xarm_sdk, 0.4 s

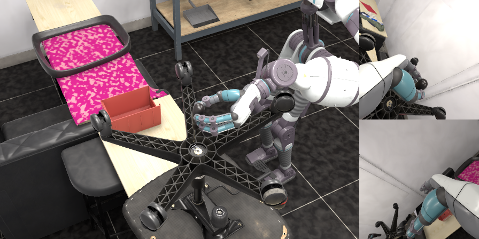R 548 -176 731, 40 85 -33, 83 -49 -25, 119, tips 21 -14 152, 30 130 154, 6 130 155. L 798 531 581, 84 -49 -21, -46 -87 18, 25, tips 21 -34 153, 29 -79 154, 6 -79 154. Camera 1181 1247 1388, -28 -64 -72, -90 43 -3
right.set_servo_cartesian([547.6, -176.0, 730.6, -142.4, -65.4, 24.4])
right.set_gripper_position(850)
right.move_thumb(21.3, -13.6, 151.9)
right.move_index(29.9, 129.6, 153.6)
right.move_middle(5.8, 130.2, 154.5)
left.set_servo_cartesian([797.9, 531.5, 581.3, 140.0, -73.8, 11.0])
left.set_gripper_position(179)
left.move_thumb(20.9, -33.5, 152.8)
left.move_index(29.5, -78.6, 154.3)
left.move_middle(6.4, -79.4, 153.9)

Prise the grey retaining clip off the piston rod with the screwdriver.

right.set_servo_cartesian([547.9, -176.2, 730.3, -142.3, -65.4, 24.4])
right.move_thumb(21.2, -13.5, 151.9)
left.set_servo_cartesian([798.3, 529.6, 575.7, 139.8, -73.8, 11.2])
left.set_gripper_position(72)
left.move_thumb(23.4, -61.3, 143.8)
left.move_index(29.1, -60.7, 148.3)
left.move_middle(6.7, -69.4, 149.9)
